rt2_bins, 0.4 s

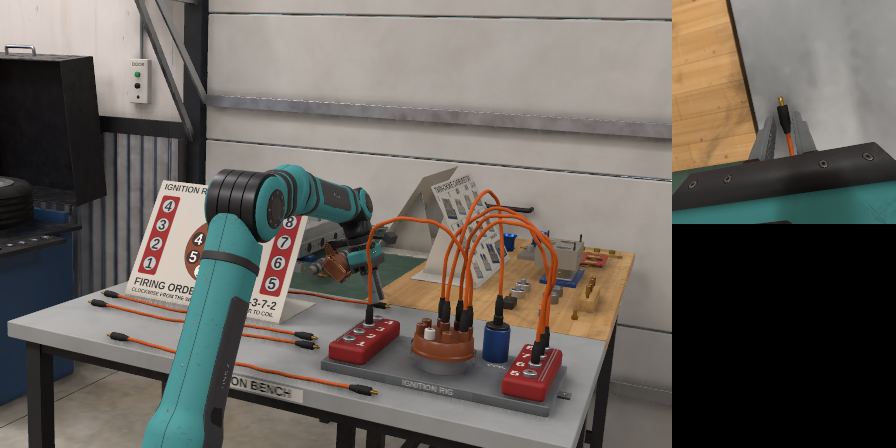R 868 10 27, 2 -34 -94, -100 -8 0, 24. Base. Camera -795 -722 539, 87 45 -18, 46 -88 5

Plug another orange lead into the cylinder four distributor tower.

0 128 127 126 128 128 128 200 128 128 128
